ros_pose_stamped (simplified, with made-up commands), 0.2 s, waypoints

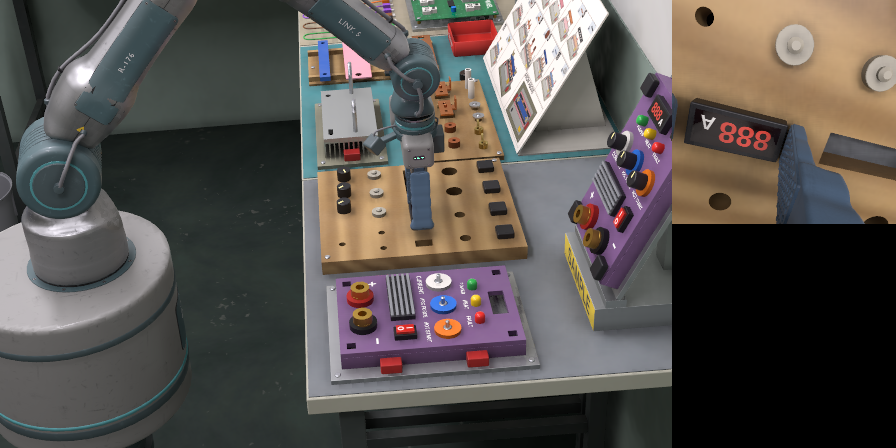R 586 -63 841, 3 9 -100, 29 95 9, 71. Base. Camera 1 -1546 1827, 24 81 -54, 94 -33 -7
pose: {position: {x: 0.5860, y: -0.0627, z: 0.8410}, orientation: {x: 0.148, y: 0.988, z: 0.045, w: 0.009}}
gripper: {position: 0.0708}
base: {forward: 0.0000, left: 0.0000, turn_left: 0.000}

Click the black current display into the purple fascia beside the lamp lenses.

pose: {position: {x: 0.5857, y: -0.0638, z: 0.8357}, orientation: {x: 0.148, y: 0.988, z: 0.045, w: 0.010}}
base: {forward: 0.0000, left: -0.0001, turn_left: 0.000}
